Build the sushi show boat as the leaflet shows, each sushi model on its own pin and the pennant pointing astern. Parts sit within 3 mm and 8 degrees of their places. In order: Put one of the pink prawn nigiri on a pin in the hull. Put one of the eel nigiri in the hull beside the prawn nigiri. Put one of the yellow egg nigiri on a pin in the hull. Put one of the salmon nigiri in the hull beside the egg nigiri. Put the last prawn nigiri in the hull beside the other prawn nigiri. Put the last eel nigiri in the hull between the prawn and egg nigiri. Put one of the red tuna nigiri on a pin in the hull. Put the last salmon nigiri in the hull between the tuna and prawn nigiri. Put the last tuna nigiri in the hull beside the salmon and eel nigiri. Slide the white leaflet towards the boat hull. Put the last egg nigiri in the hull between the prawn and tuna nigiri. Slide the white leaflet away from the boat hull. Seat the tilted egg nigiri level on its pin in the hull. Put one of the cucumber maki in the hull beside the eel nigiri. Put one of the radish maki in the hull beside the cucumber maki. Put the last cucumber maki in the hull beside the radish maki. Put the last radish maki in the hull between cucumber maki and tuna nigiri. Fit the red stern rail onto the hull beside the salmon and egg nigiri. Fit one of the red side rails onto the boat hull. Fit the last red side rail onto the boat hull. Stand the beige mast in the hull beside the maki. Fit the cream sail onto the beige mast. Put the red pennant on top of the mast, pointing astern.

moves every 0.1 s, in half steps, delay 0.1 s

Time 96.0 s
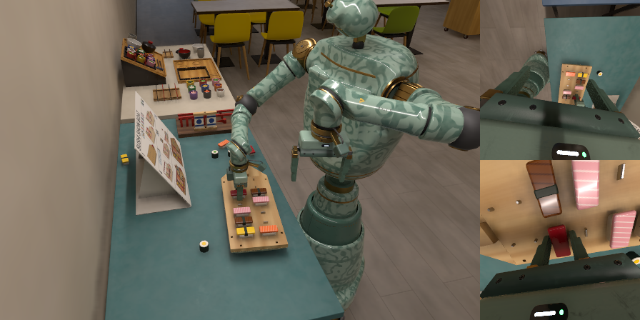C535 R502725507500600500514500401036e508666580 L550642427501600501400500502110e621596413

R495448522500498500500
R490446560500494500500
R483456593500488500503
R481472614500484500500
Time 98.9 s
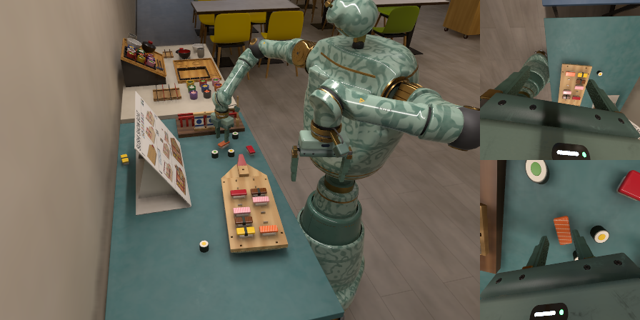C535 R483733617500600500576500435046e523631656 L550642427500600500400500502110e621596413

R511534499
R504524499
hold
hold
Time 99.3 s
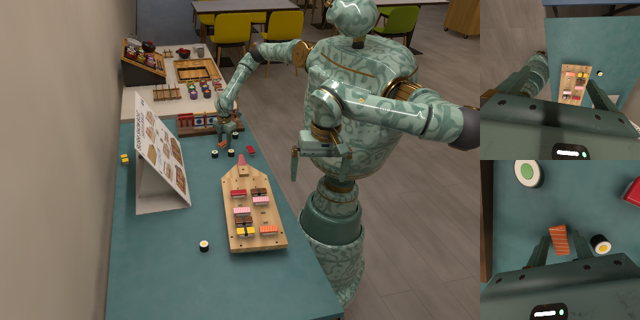C535 R484739617500600500577500436046e523634655 L550642427501600500400501502110e621596413

R500498500
R500498500500500500478
hold
hold
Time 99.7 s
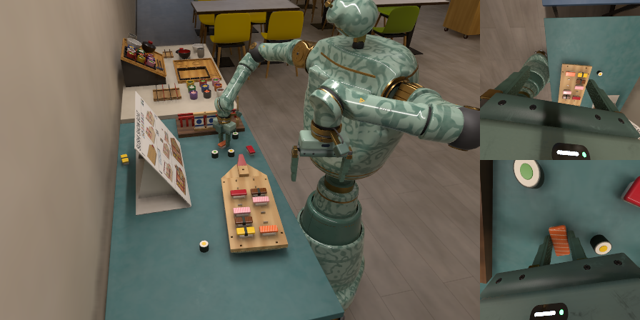C535 R484739617500600500577500436028e523634655 L550642427500600500400500502110e621596413

R500500500
hold
R500500500500500500494
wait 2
R491478495
R485454483500504500500
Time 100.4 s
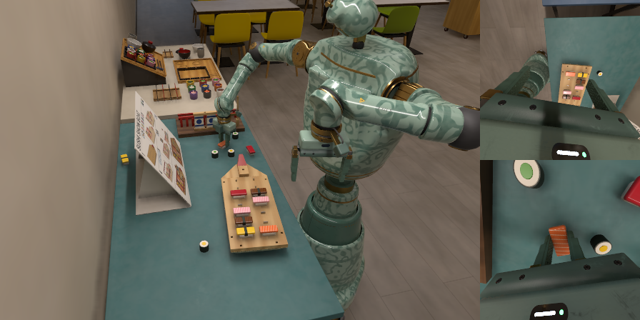C535 R484738617500600500577500436028e523635655 L550642427500600500400500502110e621596413

R479436454500508500500
R480430424500510500500
R483434400500514500500
R493446389501516498500
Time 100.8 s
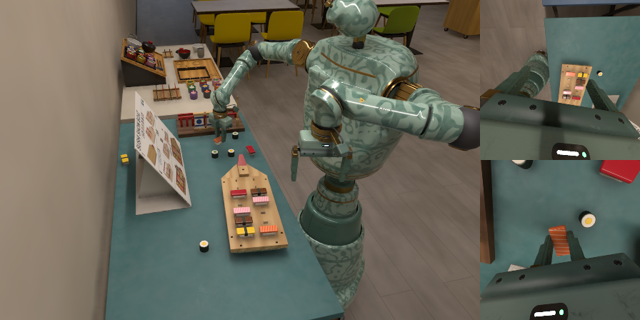C535 R480725605499600500573500432028e521633654 L550642427501600500400500502110e621596413

R501456383501518498500
R506462380498520499500
R509466379498524499500
R514470376500524500500
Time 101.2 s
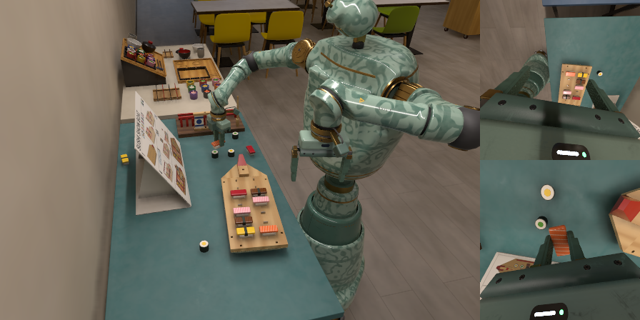C535 R480715581500600500563500422028e515642645 L550642427501600500400501502110e621596413

R516476377500524500500
R516478377500526500500
R520482376498526499500
R522484377498524499500
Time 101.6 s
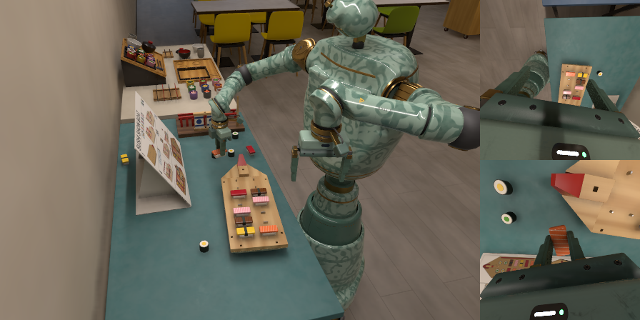C535 R483710555500600500548500412028e506651627 L550642427501600500400501502110e621596413

R524488378498524499500
R527490376500524500500
R530496377500524500500
R532500378500522500500
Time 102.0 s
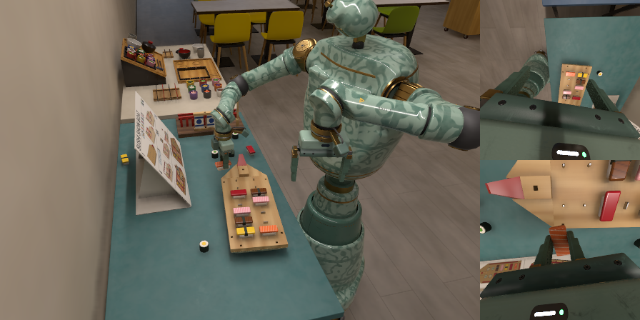C535 R489708526500600500530500405028e499655598 L550642427501600500400501502110e621596413

R536506381497518501500
R541514385497516501500
R550530394497514501500
R552542414499512502500
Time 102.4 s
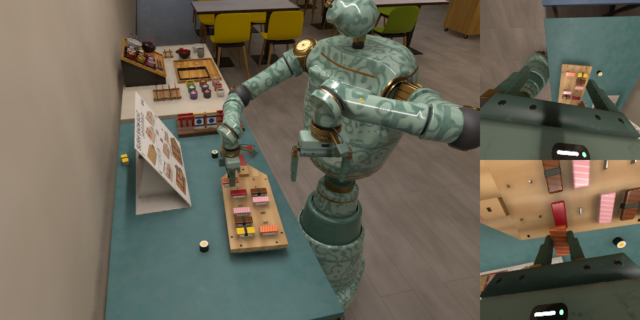C535 R496710504500600500519500402028e501656580 L550642427501600500400501502110e621596413

R544546449500508500500
R529542480498504499500
R513526498
hold
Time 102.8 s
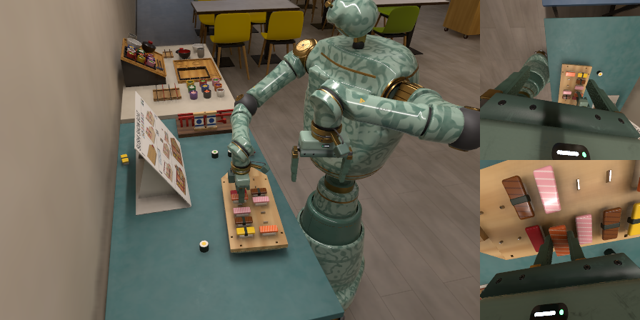C535 R504718494500600500514500401028e507660568 L550642427501600500400500502110e621596413

hold
R501500503
hold
R499502502
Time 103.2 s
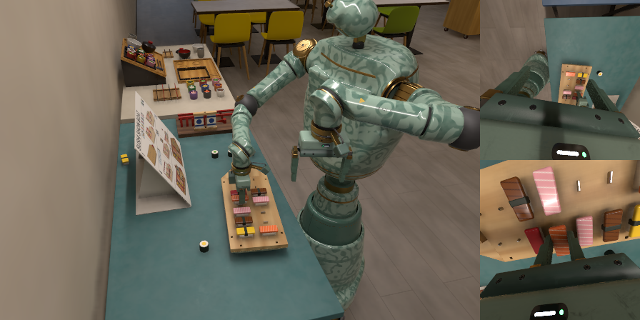C535 R505719494500600500514500401028e508661568 L550642427500600501400500502110e621596413

R499504502
R499506502
R499508502
R499510502
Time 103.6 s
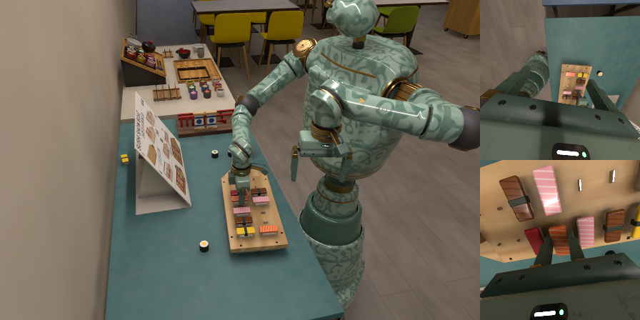C535 R504720495500600500514500401028e508661568 L550642427501600501400500502110e621596413

R502510501
R502508501
R500510500
R500510500
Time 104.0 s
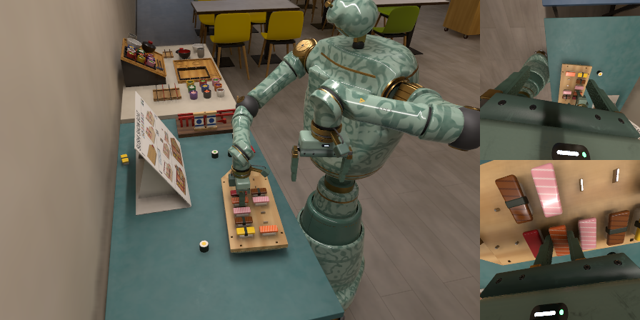C535 R505722495500600500514500401028e509662568 L550642427500600501400500502110e621596413

R499508502
R499504502
hold
hold
R499502502500500500510
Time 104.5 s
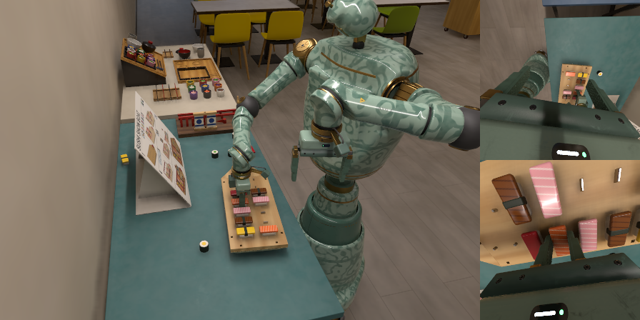C535 R505723494500600500514500401028e509662568 L550642427500600500400500502110e621596413

R499496502500500500507
R500476500
R500452506
R504440539500490500500
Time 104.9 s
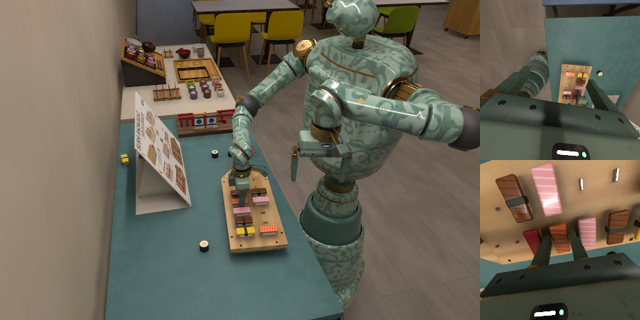C535 R504718495499600500514500401035e507661569 L550642427501600501400500502110e621596413

R509444578500478500503
R512458607501466498500e471494604
R514470620501458498500
R515482624501450498500
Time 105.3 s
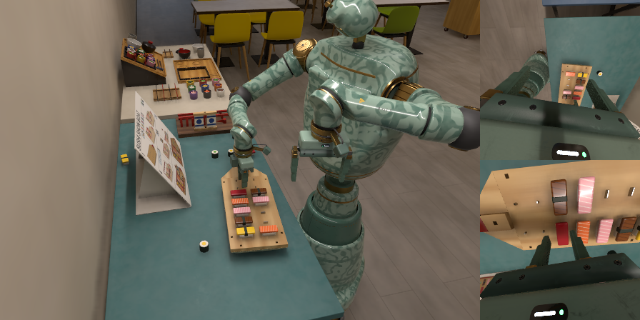C535 R506710512499600499532499405038e502659583 L550642427501600501400501502110e621596413

R515486626503444499505
R515492624503440499500
R515496626503436499503
R514500628503432499500e534482626
